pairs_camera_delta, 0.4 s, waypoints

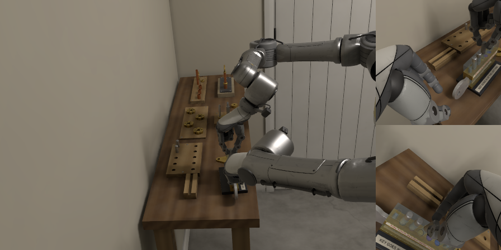R 140 82 1293, 9 88 46, -100 8 4, 0, tips 17 39 134, 18 62 135, 7 48 68, -12 47 60. L 165 155 1125, 28 62 74, 88 14 -45, 12, tips 15 -31 134, 16 -71 136, 7 -47 80, -11 -44 71. Base. Camera 810, -10 -88 -46

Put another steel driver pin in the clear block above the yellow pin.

R: position x=+1 y=+13 z=+7 rotation rx=+0.1 ry=+0.0 rz=+0.0 grip=+1 thumb thumb_x=+1 thumb_y=+10 thumb_z=-3 index index_x=+1 index_y=-10 index_z=-4 middle middle_x=+0 middle_y=-1 middle_z=+0 ring ring_x=+0 ring_y=+0 ring_z=+0 | L: position x=+0 y=+1 z=+0 rotation rx=+0.0 ry=+0.0 rz=+0.0 grip=-1 thumb thumb_x=+0 thumb_y=+0 thumb_z=+0 index index_x=-1 index_y=+1 index_z=-1 middle middle_x=+0 middle_y=+0 middle_z=+0 ring ring_x=+0 ring_y=+0 ring_z=+0 | base forward=+0 left=+0 turn_left=+0.0
